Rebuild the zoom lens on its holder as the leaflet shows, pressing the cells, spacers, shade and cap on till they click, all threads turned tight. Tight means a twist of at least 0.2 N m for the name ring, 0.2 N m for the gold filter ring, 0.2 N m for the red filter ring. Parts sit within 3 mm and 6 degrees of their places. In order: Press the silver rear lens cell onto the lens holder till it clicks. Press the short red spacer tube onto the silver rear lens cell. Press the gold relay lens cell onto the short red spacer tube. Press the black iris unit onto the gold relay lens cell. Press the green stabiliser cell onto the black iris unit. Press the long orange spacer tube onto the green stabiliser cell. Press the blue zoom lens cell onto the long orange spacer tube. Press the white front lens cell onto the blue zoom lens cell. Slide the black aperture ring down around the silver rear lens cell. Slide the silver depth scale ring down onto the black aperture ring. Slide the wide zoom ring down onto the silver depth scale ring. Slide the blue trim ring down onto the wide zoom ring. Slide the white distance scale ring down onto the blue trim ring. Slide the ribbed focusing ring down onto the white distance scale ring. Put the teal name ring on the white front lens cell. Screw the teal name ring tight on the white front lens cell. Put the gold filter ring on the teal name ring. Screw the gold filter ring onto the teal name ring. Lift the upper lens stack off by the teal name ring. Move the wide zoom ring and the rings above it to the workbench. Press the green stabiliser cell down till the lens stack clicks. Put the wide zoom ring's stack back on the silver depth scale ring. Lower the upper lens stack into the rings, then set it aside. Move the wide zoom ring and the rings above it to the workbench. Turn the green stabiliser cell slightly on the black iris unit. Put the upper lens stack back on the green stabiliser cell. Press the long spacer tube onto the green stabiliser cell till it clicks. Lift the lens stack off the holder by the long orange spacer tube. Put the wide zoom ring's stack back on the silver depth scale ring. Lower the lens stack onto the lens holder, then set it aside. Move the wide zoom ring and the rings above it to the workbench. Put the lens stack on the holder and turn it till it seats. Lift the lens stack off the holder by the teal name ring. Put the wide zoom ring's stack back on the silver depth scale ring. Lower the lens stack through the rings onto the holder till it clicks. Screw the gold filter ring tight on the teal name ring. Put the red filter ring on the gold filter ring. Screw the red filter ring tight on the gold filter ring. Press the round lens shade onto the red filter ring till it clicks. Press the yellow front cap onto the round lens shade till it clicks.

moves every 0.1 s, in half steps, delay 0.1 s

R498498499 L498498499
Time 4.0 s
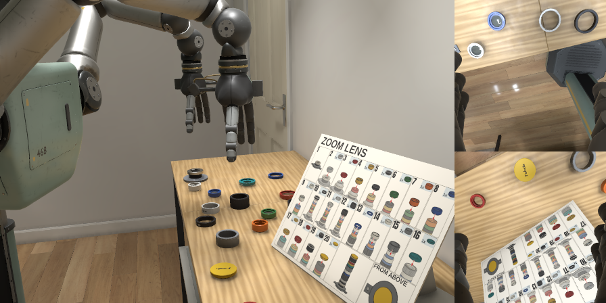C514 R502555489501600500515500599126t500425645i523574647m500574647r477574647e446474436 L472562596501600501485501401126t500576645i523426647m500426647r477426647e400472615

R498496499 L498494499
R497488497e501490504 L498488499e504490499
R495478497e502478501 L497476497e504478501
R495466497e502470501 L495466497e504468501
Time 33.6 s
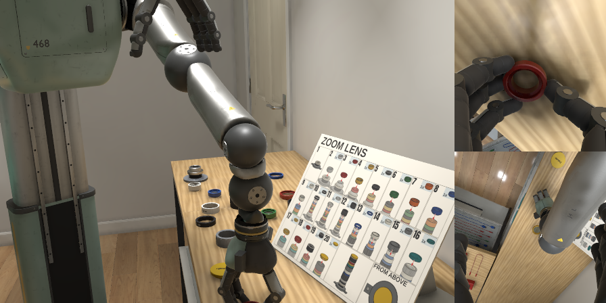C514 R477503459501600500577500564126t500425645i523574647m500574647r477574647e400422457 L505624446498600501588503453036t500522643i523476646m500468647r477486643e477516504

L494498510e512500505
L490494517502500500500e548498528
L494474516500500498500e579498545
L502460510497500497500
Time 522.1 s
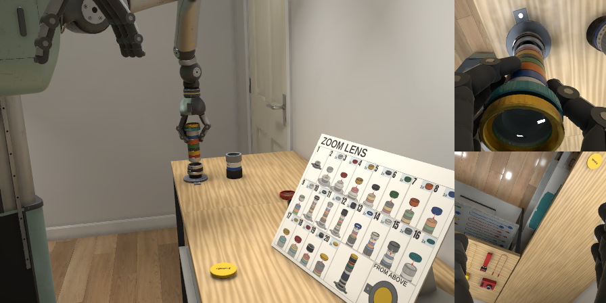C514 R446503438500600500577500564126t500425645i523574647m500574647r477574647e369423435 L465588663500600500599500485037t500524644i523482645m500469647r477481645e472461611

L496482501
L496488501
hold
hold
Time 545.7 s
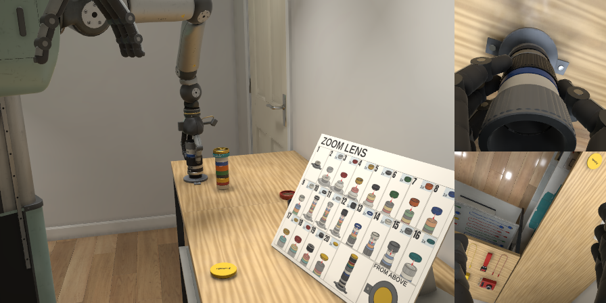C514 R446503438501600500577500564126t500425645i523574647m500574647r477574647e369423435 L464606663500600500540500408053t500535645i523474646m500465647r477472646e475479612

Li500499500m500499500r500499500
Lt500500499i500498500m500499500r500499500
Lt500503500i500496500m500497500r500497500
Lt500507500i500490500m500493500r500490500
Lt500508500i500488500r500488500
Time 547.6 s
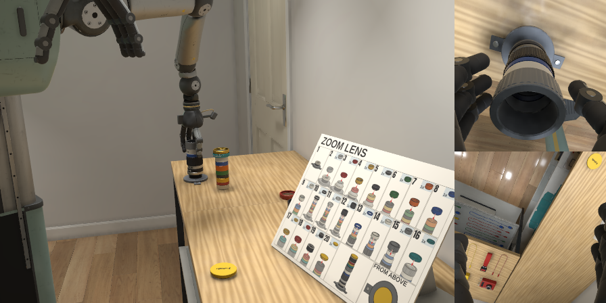C514 R446503438501600500577500564126t500425645i523574647m500574647r477574647e369423435 L464598663501600500539500408079t500549645i523452647m500453646r477452646e475474611

L496436501
L496454501
L498472500
L498488500
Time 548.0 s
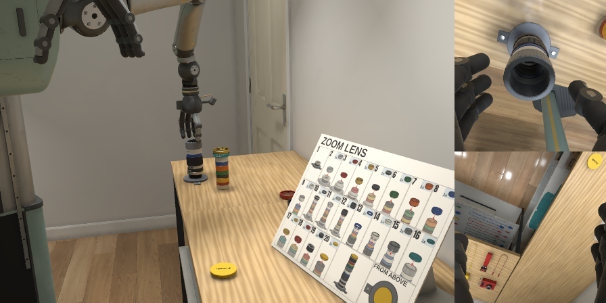C514 R446503438501600500577500564126t500425645i523574647m500574647r477574647e369423435 L464587663501600500539500408079t500549645i523452647m500452646r477452646e476465608

L498494500
hold
hold
L503488493t500497500i500502500m500502500r500502500
L512476483
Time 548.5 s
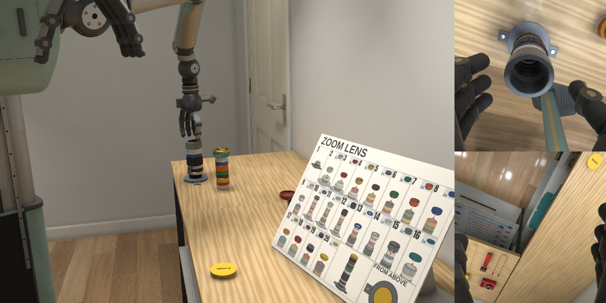C514 R446503438501600500577500564126t500425645i523574647m500574647r477574647e369423435 L464586663501600500539500408079t500549645i523452647m500452646r477452646e476464608

L528474462t500492500i500504500m500504500r500504500
L542480445t500501500i500501500m500501500r500501500
L556488431t500496500i500503500m500503500r500503500
L564496423t500502500i500501500m500501500r500500501
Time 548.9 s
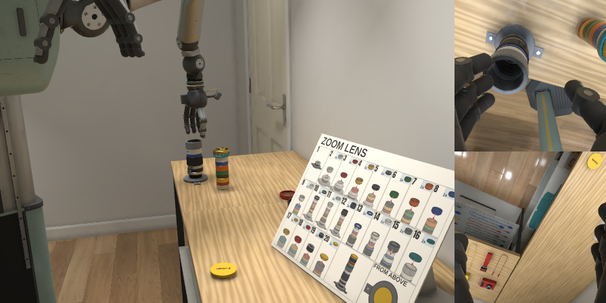C514 R446502438501600500577500564126t500425645i523574647m500574647r477574647e369423435 L470581655501600500539500408072t500545645i523455647m500455646r477455646e478455602

L565504421i500500501m500500501r500500501
L559514428i500499500m500499500r500499500
L545520446
L531522464
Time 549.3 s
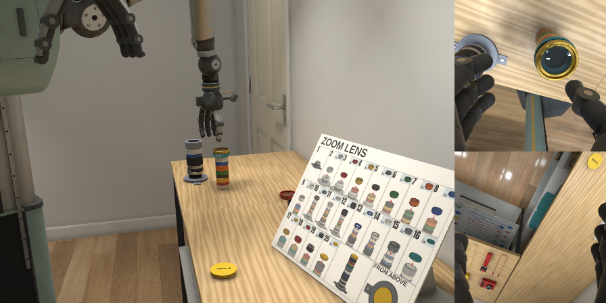C514 R446503438500600500577500564126t500425645i523574647m500574647r477574647e369423435 L485583638500600500539500408073t500546645i523455647m500455647r477455647e479447595

L514516482
L503510493
hold
L496500501
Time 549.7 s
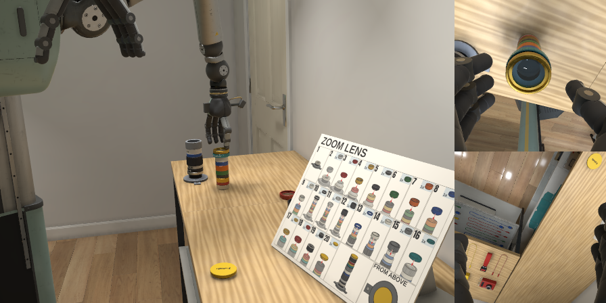C514 R446503438501600500577500564126t500425645i523574647m500574647r477574647e369422435 L489586633500600500539500408074t500546645i523455647m500455647r477455647e480448594

hold
hold
L498512499t500499500i500501500m500501500r500501500
L498526499t500498500i500502500m500502500r500502500
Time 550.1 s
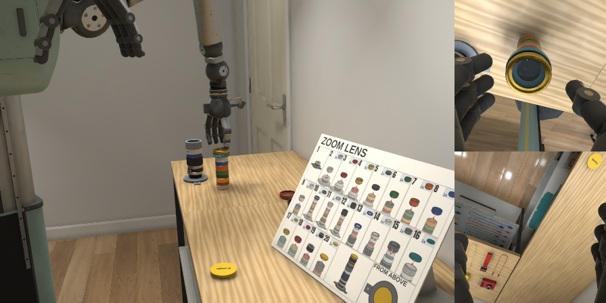C514 R446503438501600500577500564126t500425645i523574647m500574647r477574647e369423435 L489587633501600500539500408074t500546645i523455647m500455647r477455647e480448594

L498532499i500501500m500501500r500501500
L498528500t500492500i500504500m500504500r500504500
L496520501t500497500i500503500m500503500r500503500
L496510499t500498500i500502500m500502500r500501500
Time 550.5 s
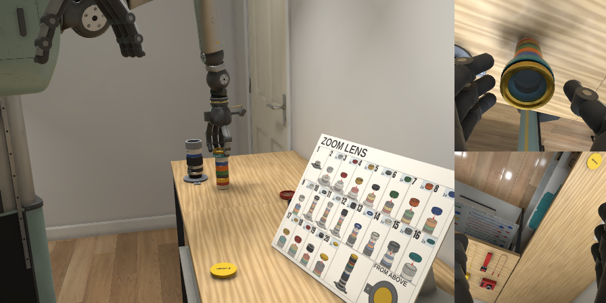C514 R446503438501600500577500564126t500425645i523574647m500574647r477574647e369423435 L489594633500600500539500408068t500543645i523457647m500457647r477457647e481453597

L496504499t500489499i500506500m500506500r500506500
Lt500499500i500501500m500501500r500501500
Lt500496500i500502500m500502500r500503500
Li500501500m500501500
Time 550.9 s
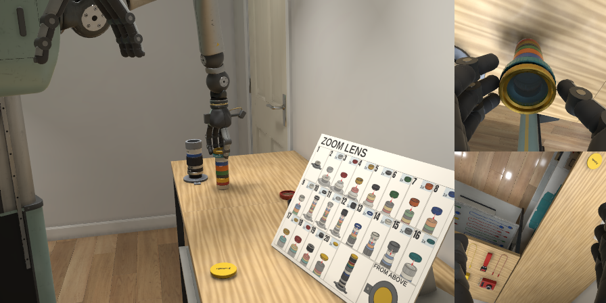C514 R446503438501600500577500564126t500425645i523574647m500574647r477574647e369423435 L489595633501600500539500408059t500538645i523461647m500461647r477460647e481455598

Lt500495500i500505500m500505500r500505500
Li500509500m500509500r500508500
Lt500495500i500511500m500511500r500511500
Lt500500501i500505500m500499500r500505500
Lt500501500i500505500m500498500r500505500
